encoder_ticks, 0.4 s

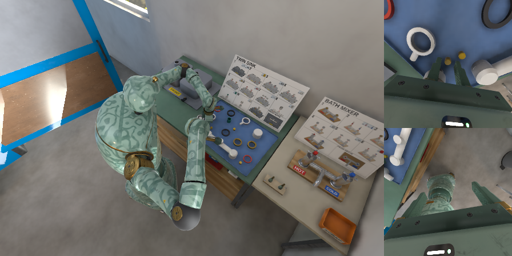R joints 136 50 -88 126 -99 123 -143, 366 -189 292, 0 0 -100, 0 -100 0, 110. L joints 99 39 -98 108 112 -97 93, 489 161 33, 0 0 -100, -12 -99 0, 32. Torso joints 220. Base. Camera 314 -567 1067, 5 56 -83, 99 -12 -3
3600,2617,1052,3486,924,3446,421,110,3170,2495,936,3278,3325,944,3101,32,220,0,0,2048

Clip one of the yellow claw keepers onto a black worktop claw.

3600,2617,1052,3486,923,3445,421,110,3148,2492,933,3271,3296,960,3093,32,220,0,0,2048
